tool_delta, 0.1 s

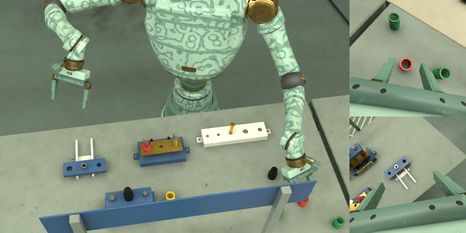R -371 1265 967, -19 82 -54, -94 0 33, 110. L 464 1460 702, 30 78 -55, -88 0 -47, 56. Base. Camera 1528, 0 82 58, 100 0 0

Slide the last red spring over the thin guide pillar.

R500500500 L497500521500501500500 B500500500
